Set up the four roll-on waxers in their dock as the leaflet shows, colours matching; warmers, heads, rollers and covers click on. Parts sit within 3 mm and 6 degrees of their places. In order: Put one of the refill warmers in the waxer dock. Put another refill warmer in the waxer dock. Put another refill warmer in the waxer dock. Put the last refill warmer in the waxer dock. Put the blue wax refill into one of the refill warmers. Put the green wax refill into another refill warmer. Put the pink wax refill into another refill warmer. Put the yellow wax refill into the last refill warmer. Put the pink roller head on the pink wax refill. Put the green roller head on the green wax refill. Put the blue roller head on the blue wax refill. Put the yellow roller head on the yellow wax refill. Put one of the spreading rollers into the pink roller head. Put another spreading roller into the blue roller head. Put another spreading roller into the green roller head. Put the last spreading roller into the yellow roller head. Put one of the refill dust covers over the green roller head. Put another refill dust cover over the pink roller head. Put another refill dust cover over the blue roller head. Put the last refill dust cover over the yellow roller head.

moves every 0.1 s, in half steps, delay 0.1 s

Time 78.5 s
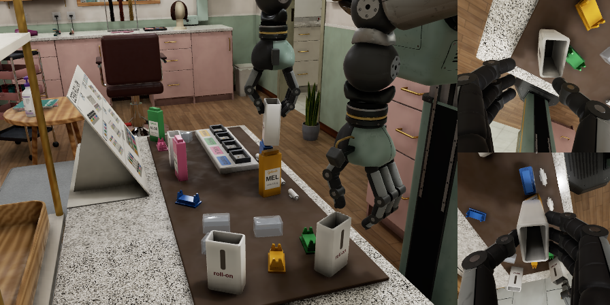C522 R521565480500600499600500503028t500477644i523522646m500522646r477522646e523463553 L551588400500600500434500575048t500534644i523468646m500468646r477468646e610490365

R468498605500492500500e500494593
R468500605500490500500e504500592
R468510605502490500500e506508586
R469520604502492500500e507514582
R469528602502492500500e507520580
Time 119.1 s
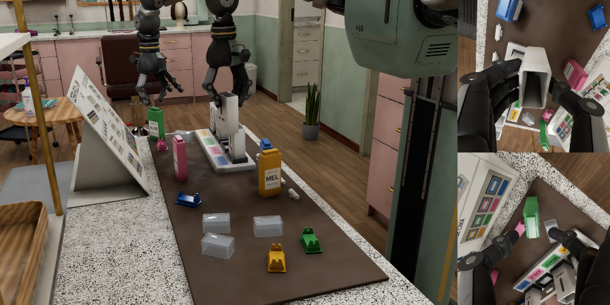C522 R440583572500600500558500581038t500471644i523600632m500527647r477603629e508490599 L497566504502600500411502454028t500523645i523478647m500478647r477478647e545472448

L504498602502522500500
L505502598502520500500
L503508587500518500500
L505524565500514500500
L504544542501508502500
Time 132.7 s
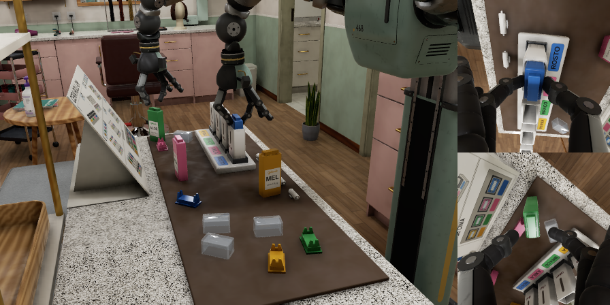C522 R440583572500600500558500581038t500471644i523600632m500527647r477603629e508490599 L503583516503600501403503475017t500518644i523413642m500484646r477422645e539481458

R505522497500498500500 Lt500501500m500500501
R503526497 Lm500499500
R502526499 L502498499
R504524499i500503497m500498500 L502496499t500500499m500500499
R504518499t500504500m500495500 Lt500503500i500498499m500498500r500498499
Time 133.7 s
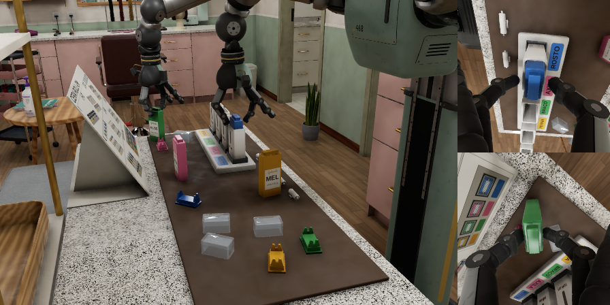C522 R440592571500600500557500582020t500480646i523599632m500518648r477603629e507495599 L503582515503600501403503475038t500529645i523403634m500473647r477405635e539481458

Rt500514493i500501499m500474487r500497502 Li500496497r500493494
Rt500523487i500498502m500461476r500494505 Li500496496
R504494499t500527486i500495504m500459474r500494505 L502496499t500500501r500498498
R509474498500502500500t500528486i500494504m500458474r500494505 L504478499i500497497r500496496
R518450494500506500500i500494504r500494505 L506462493r500496496
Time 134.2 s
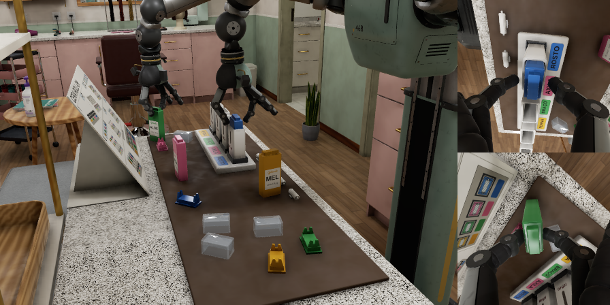C522 R441592572500600500557500582017t500481644i523595636m500516646r477597634e507495599 L503582516503600501403503475038t500529645i523399631m500473647r477401632e540480458

R538434487500514500500i500495503r500493505 L512460468500502500500
R560428482500520500500i500493504r500493505 L520466441r500496496
R576432477500526500500 L528476418500504500500r500496496e525474430
R582438475500530498500i500493504r500497502e526464537 L533482407500506500500e532476421
R582444475500530498500i500494503r500499500e526456527 L534486401500506500500e537482416
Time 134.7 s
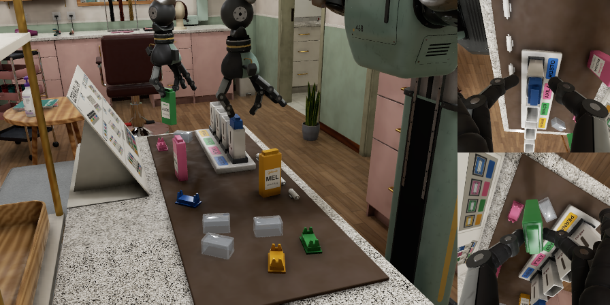C522 R456574567500600500573500569017t500481644i523585642m500516646r477588641e513484611 L508573500503600501403503478038t500529645i523398630m500473647r477400632e546472442

R585444473500530498500e530450522 L533488397500506502500
R587446474500532498500i500496502r500499501e529452517 L533486397500506502500
R584450475500530498500i500497501r500495502e528456513 L535488397500506500500
R576462477500528498500e523462508 L535488399498506500500
R569476480500526498500r500501499e517478508 L532488401498506500500
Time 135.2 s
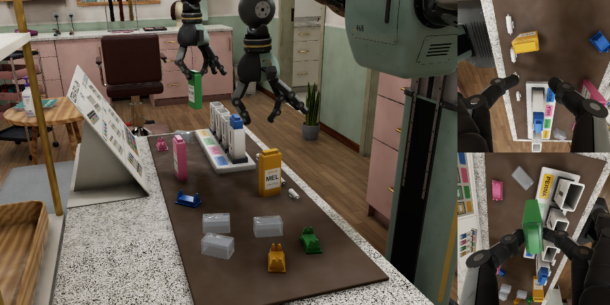C522 R476562562500600501588500548017t500481644i523579645m500516646r477585642e521473617 L516570475502600501401502483038t500529645i523398630m500473647r477400632e557469423

R569492480499526498500e510494509 L532488401500506502500
R571502478499526498500 L532488401500506502500
R560504482500520498500 L533486399498506501500
R542502488500514498500 L532488401498506500500
R522502493 L530490409500504500500
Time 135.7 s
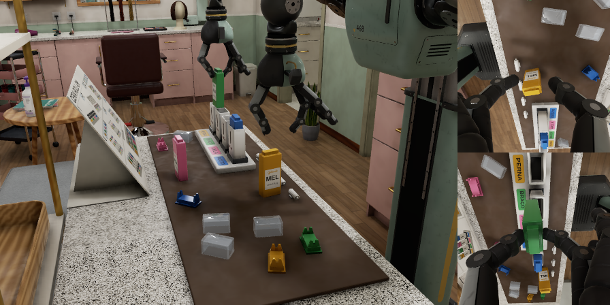C522 R493561557500600501596499528017t500481644i523578645m500516646r477584643e524471621 L525567447500600501401500489038t500529645i523398630m500473647r477400632e576469404

L528490420500504502500e558506463
L521492437
R501498502 L514494460498502500500
L509496482
hold
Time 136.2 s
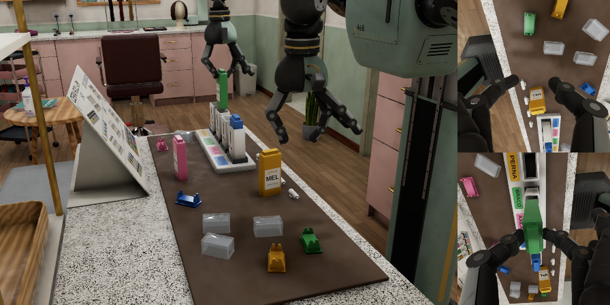C522 R495561556501600501597499526017t500481644i523578645m500516646r477584643e524471621 L531566430500600501400500492038t500529645i523398630m500473647r477400632e591471394

L502498500
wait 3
L501498502
hold
L501500502
hold
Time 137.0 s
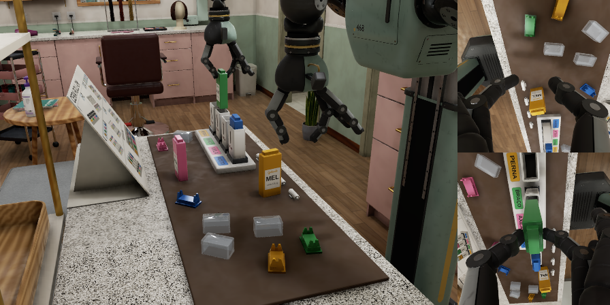C522 R495561556501600501597499526017t500481644i523578645m500516646r477584643e524471621 L531566430500600500400500492038t500529645i523398630m500473647r477400632e591471394

hold
hold
R501504502500502500500
R501512506500504498500
R501514504
R501510502
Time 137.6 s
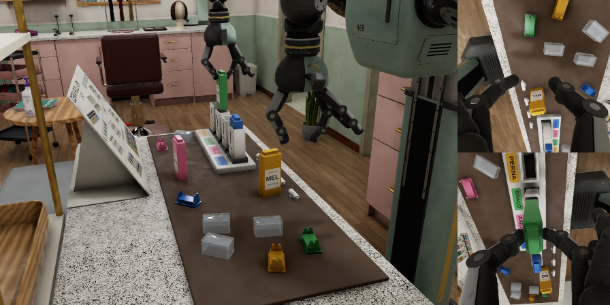C522 R495563557502600501597497524017t500481644i523578645m500516646r477584643e523472621 L531566430500600500400500492038t500529645i523398630m500473647r477400632e591471394

R504510501
R504514501
R502526500
R501536502
R501544502
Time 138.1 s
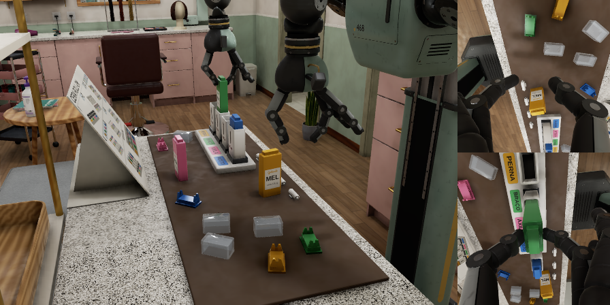C522 R495568557502600501597497524017t500481644i523578645m500516646r477584643e522474621 L531566430500600500400500492038t500529645i523398630m500473647r477400632e591471394

R502550500
R502546500
R502542500
R502532500
R504526501e494508492
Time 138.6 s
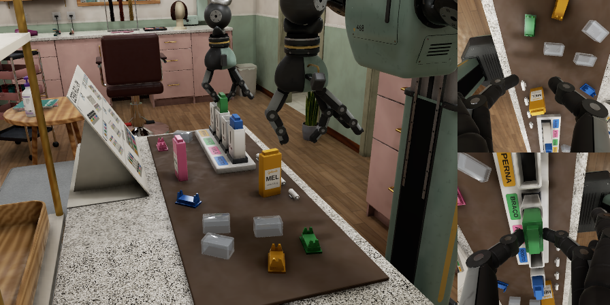C522 R495581557503600501597497524017t500481644i523578645m500516646r477584643e518482620 L531566430500600500400500492038t500529645i523398630m500473647r477400632e591471394

R502518500
R502510500
R502504500
hold
hold
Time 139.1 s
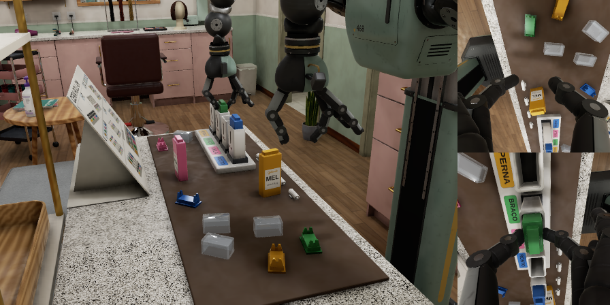C522 R494585557502600501597498524017t500482644i523578645m500516646r477584643e518482619 L531566430500600500400500492038t500529645i523398630m500473647r477400632e591471394

Rt500515494m500477490r500502499
R504500501t500501500m500499500r500501500
R504498501t500499500m500500501
Rm500500499
Rt500499499m500500499r500499500
R502494500i500502499m500500499r500501500
R500472500t500495500i500506497m500505500r500503498
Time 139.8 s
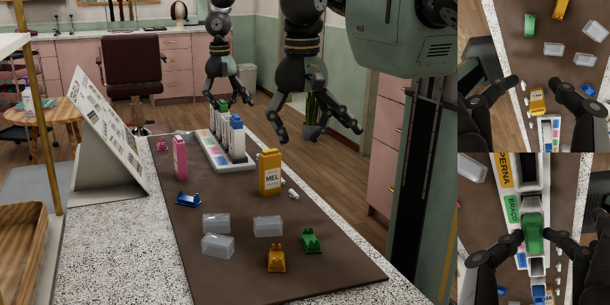C522 R495585557502600501597498524022t500479644i523578645m500519646r477584643e518482619 L531566430500600500400500492038t500529645i523398630m500473647r477400632e591471394

R499452496t500490501i500515492m500509500r500511493
R497450487t500491501i500517490r500512492
R492462475500498500500t500496500i500515490m500505500r500510493
R477480451500496500500t500499500i500510492m500501500r500506495
R465492426500496502500i500507494r500505496
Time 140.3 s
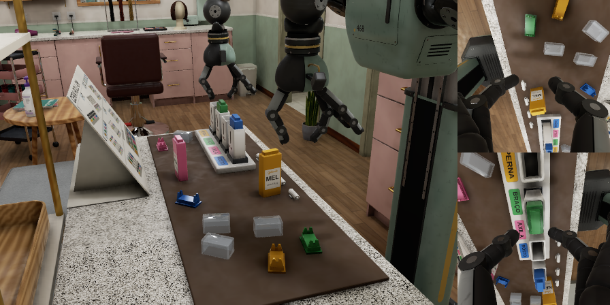C522 R493575554502600501597498525038t500471645i523595635m500527646r477595635e519478618 L531566430500600500400500492038t500529645i523398630m500473647r477400632e591471394

R459500408500496502500e466492403
R456502401500496502500 L502498500
R455502398500494502500r500504496
R456504401500494502500i500501499
R456510403498494501500r500503497
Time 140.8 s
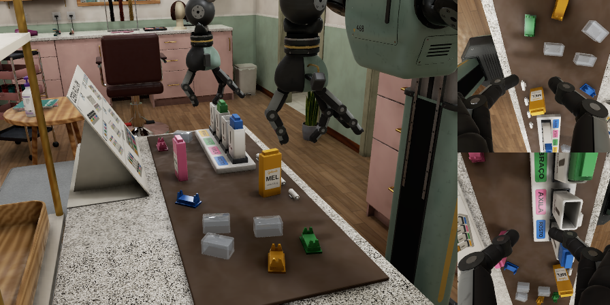C522 R482575530501600501596498529038t500471645i523602630m500527646r477600632e511477592 L531566430500600500400500492038t500529645i523398630m500473647r477400632e591471394

R455516405498494501500
R458522411
R464526421499496504500
R473524442
R484518465r500504496
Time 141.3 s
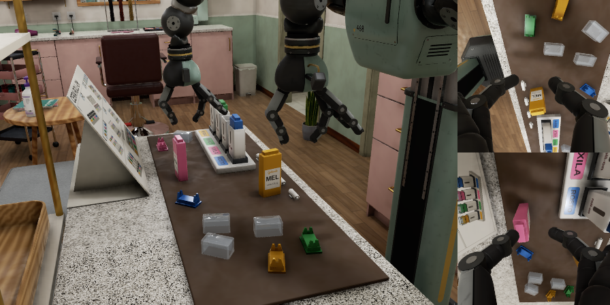C522 R470580504501600501594499534038t500471645i523602629m500527646r477600632e509484564 L531566430500600500400500492038t500529645i523398630m500473647r477400632e591471394

R493510486
hold
R501498502
hold
hold
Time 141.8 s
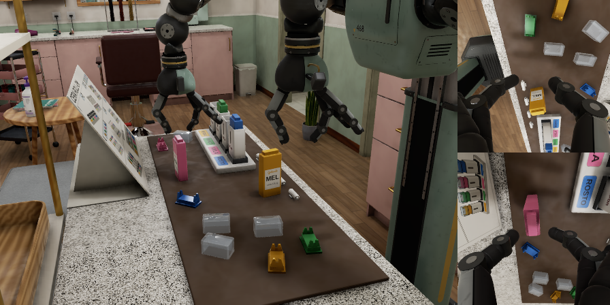C522 R468583499500600500594500534038t500471645i523602629m500527646r477600632e510487557 L531566430500600500400500492038t500529645i523398630m500473647r477400632e591471394

R501506504
R501514506
R501522506498500500500
R501528504
R501528502
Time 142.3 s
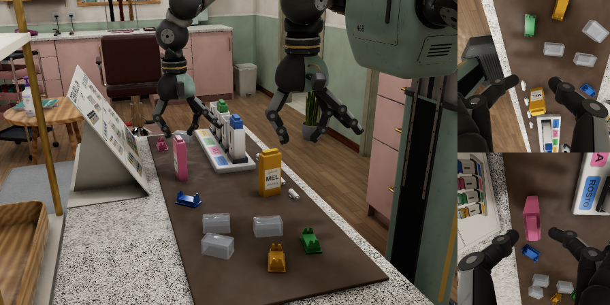C522 R468588499500600500594500534038t500471645i523602629m500527646r477600632e509490558 L531566430500600500400500492038t500529645i523398630m500473647r477400632e591471394

R501526502t500501500m500499500r500503497
R501518502t500505500m500495500
R501510502t500508500m500492500
Rt500510500m500490500 L501498502
Rt500511500m500489500
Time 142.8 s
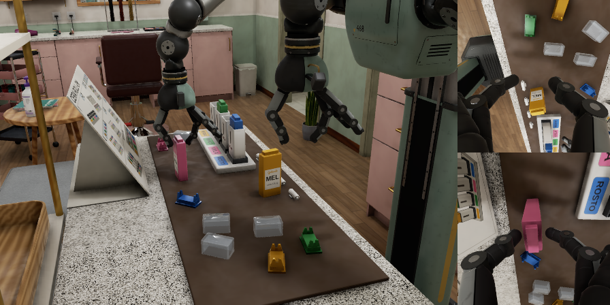C522 R467592499500600500594500534025t500477645i523602629m500520646r477599632e508492557 L531566430500600500400500492038t500529645i523398630m500473647r477400632e591471394

Rt500503499i500499501m500494498r500503497
Rt500512495i500498502m500481491r500501499
Rt500522489i500496504m500466480r500498501
Rt500528485i500494505m500460475r500496503
Rt500527486i500494505m500461476r500495504
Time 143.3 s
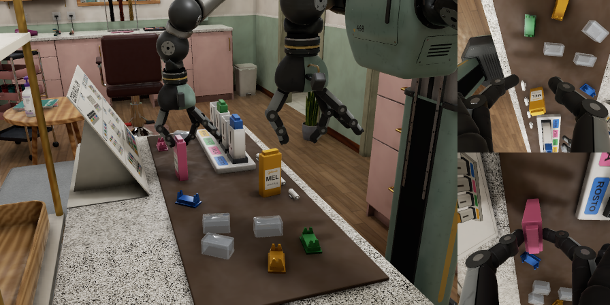C522 R467592499500600500594500534017t500481644i523599632m500516645r477594636e508492557 L531566430500600500400500492038t500529645i523398630m500473647r477400632e591471394

Rt500527486i500494505r500497502
Ri500493505m500460476r500498501
R501496504i500493505r500498501
Ri500493504r500496502
Ri500493504r500495503
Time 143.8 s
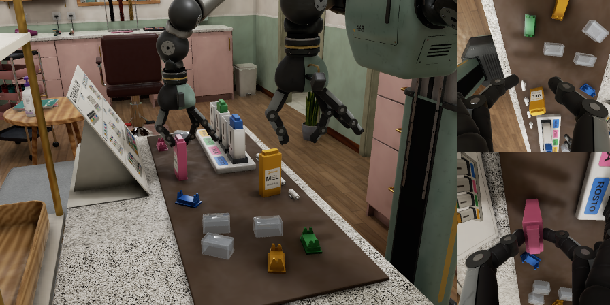C522 R467592499500600500594500534017t500482644i523589639m500516645r477589640e508492558 L531566430500600500400500492038t500529645i523398630m500473647r477400632e591471394

Ri500493504r500494503
Ri500493504r500495503
R505484505
R512460511r500496502
R521438524500502500500e506454528
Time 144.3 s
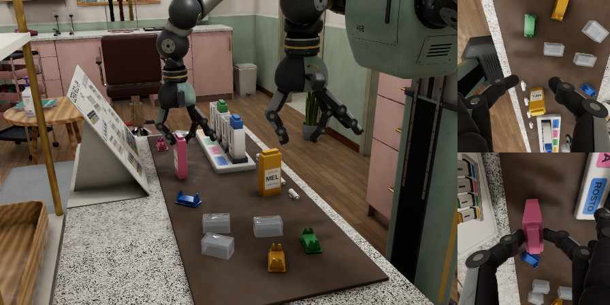C522 R468590500500600500594500534017t500482644i523581644m500516645r477582643e508492558 L531566430500600500400500492038t500529645i523398630m500473647r477400632e591471394

R533422541
R544418554500504498500
R553426562500504498500
R558432568500504498500i500499500r500499500
R560434568500506498500
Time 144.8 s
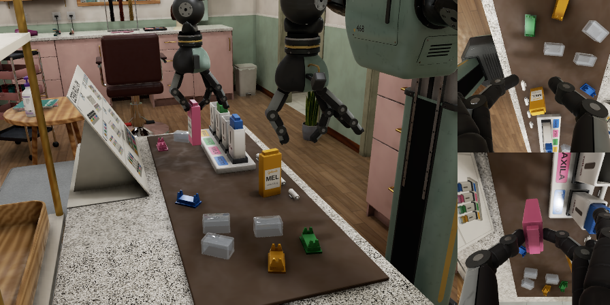C522 R480569514500600500595500531017t500482644i523580645m500516645r477579645e511475579 L531566430500600500400500492038t500529645i523398630m500473647r477400632e591471394

R558442566500506498500e521464575
R551458560500504498500i500498500r500499500e527462560
R550478557499504496500e528468556
R555494561501504496500e522484561
R550504557500504498500
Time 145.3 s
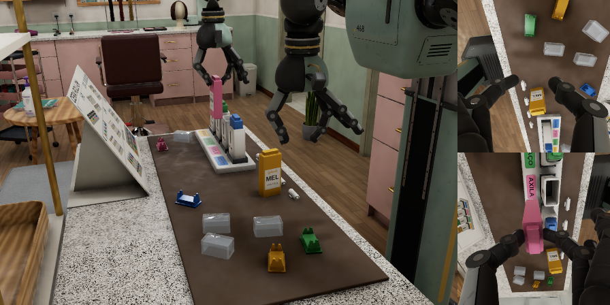C522 R492560529501600499596499527017t500482644i523577645m500516645r477578645e516467595 L531566430500600500400500492038t500529645i523398630m500473647r477400632e591471394

R539506544500504498500
R524504527
hold
hold
R502498500
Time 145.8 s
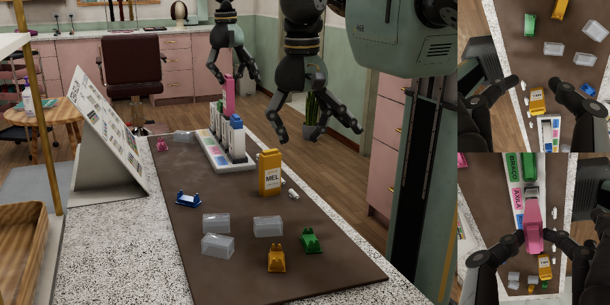C522 R499561537502600499597498525017t500482644i523577645m500516645r477577645e519467606 L531566430500600500400500492038t500529645i523398630m500473647r477400632e591471394

hold
R501500502
R500506500500500498500
R500510500
R502510500
R502512500
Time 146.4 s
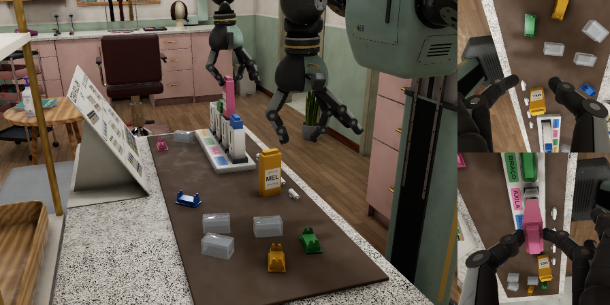C522 R499563537503600500597497525017t500482644i523577645m500516645r477577645e518468605 L531566430500600500400500492038t500529645i523398630m500473647r477400632e591471394

R501514502
R501520502
R501528502
R502540500
R502548500
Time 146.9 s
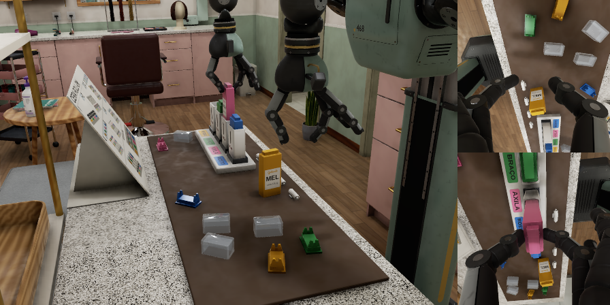C522 R499570537503600500597497525017t500482644i523577645m500516645r477577645e516472604 L531566430500600500400500492038t500529645i523398630m500473647r477400632e591471394

R502548500e486522488
R501546502e488518489
R501538502e488520491
R504530501
R504522501
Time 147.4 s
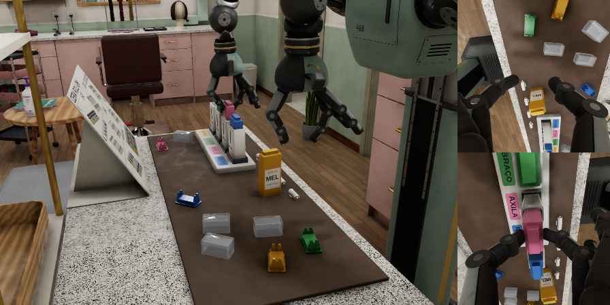C522 R499581537503600500597497525017t500482644i523577645m500516645r477577645e513477602 L531566430500600500400500492038t500529645i523398630m500473647r477400632e591471394

R501514502
R501508502
hold
hold
hold
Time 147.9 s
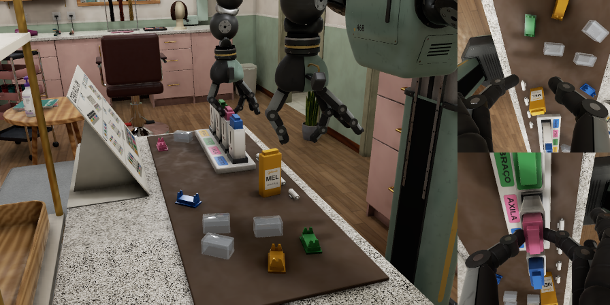C522 R499585537503600500597497525017t500482643i523577645m500517645r477577645e512479602 L531566430500600500400500492038t500529645i523398630m500473647r477400632e591471394

Rt500520491m500468483
Rt500507498m500488496
R501500502t500499500m500500501
R501498502m500501500
Rt500499500
R504494501m500500499
R504474499500502500500t500497500i500505498m500503500r500505498
R505454497500504500500t500492500i500511495m500507500r500511495
R506450491500506500500t500491500i500513493m500508500r500514492
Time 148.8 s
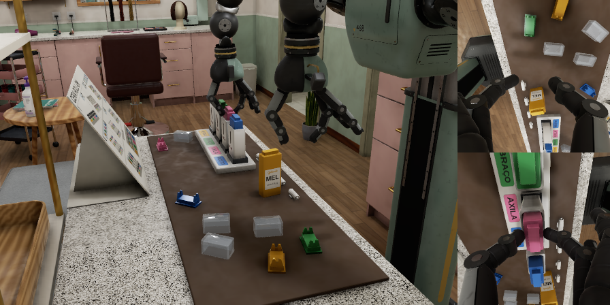C522 R499581537503600500597497524025t500478644i523579644m500521646r477580644e513477603 L531566430500600500400500492038t500529645i523398630m500473647r477400632e591471394

R508458483500510500500t500494501i500516490m500505501r500514492
R511476470500520500500i500514490r500513491
R517490457500528500500i500511492r500510492
R521498449500532500500e489500452
R522500444500534500500i500504497e490500448
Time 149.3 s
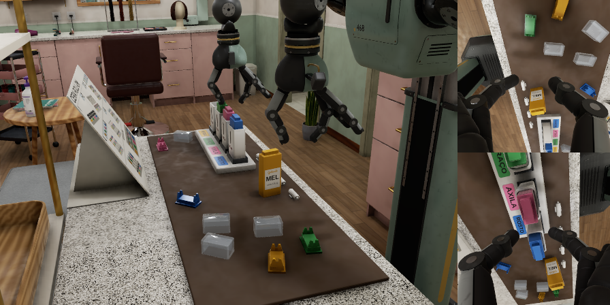C522 R502574530503600500599497510038t500471645i523599632m500527647r477598633e513475598 L531566430500600500400500492038t500529645i523398630m500473647r477400632e591471394

R524500444500536500500r500502498
R524498444500536502500
R521498446500536502500r500502498
R521500446500536500500r500503497
R522500444500536500500
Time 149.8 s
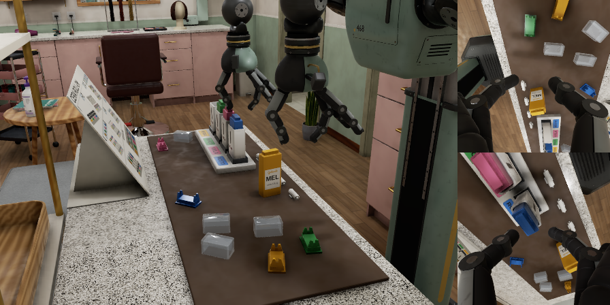C522 R508574513502600499596498473038t500471645i523603629m500527647r477595635e510476582 L531566430500600500400500492038t500529645i523398630m500473647r477400632e591471394

R524500444500536500500r500505496
R524500444500536500500
R521502446500536502500e503504445
R521508446500536502500r500504496
R521512446500534500500r500504497
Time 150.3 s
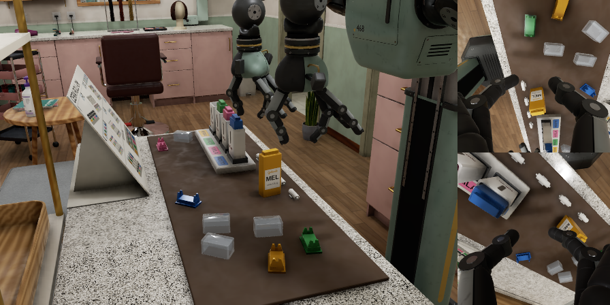C522 R513575499501600500583499445038t500471645i523603629m500527647r477599632e510478569 L531566430500600500400500492038t500529645i523398630m500473647r477400632e591471394

R523516448500534500500
R523516448500536500500
R523516448500536500500e515508440
R521514447500534502500e521498439
R521514449500532502500e517508447
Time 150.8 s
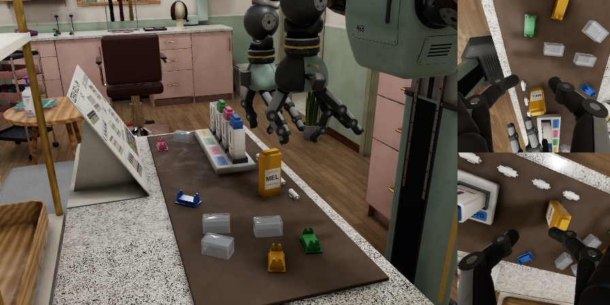C522 R519579484501600500560500420038t500471645i523603629m500527647r477602629e513482553 L531566430500600500400500492038t500529645i523398630m500473647r477400632e591471394

R519512455498528500500e513518456
R514510468498522500500
R509506482500514500500
R506502491500508500500
hold
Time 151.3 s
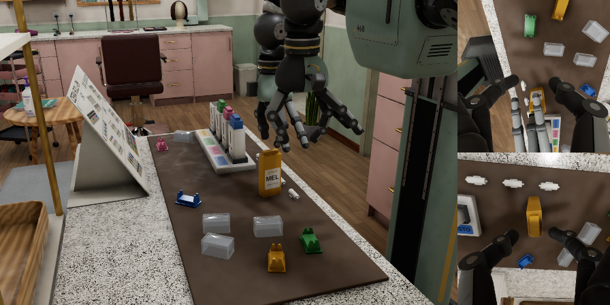C522 R523583473500600501539500408038t500471645i523603629m500527647r477603629e517485542 L531566430500600500400500492038t500529645i523398630m500473647r477400632e591471394

R501498502
hold
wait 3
R500500502
hold
hold
